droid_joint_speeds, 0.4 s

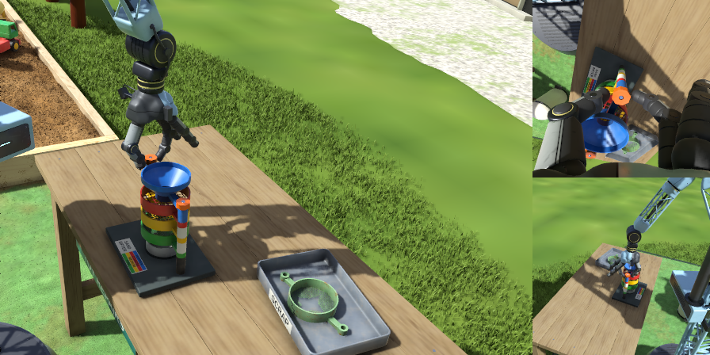R joints -39 29 26 126 -26 30 0, 305 450 985, 0 0 -100, 9 100 0, 36, tips 0 -32 176, 30 118 163, 0 28 178, -30 120 161. Torso joints 585. Base. Camera 1096 -392 1652, -41 75 -52, 83 54 12

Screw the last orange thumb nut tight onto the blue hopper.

[0.29, 0.09, 0.36, 0.01, -0.37, 0.08, -1.21, 0.82, 0.000, 0.013, 0.000, 0.000, 0.010, -0.008, 0.000, -0.011, 0.000, 0.000, 0.008, -0.008, 0.000, 0.000, 0.000, 0.000]
